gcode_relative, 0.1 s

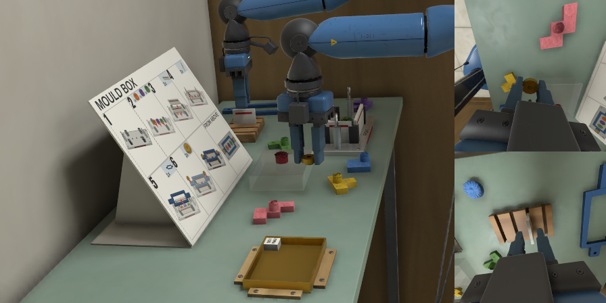R 549 -348 80, 0 0 -100, -28 -96 0, 26. L 466 113 81, 0 0 -100, 86 -51 0, 29. Base. Camera 676 1449 565, -4 -95 -32, -99 8 -10

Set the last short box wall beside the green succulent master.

T1 G91 G1 X0.0 Y0.0 Z-8.8
T2 G91 G1 X0.1 Y-0.1 Z0.7 A0.0 B0.0 C0.0 S26.2
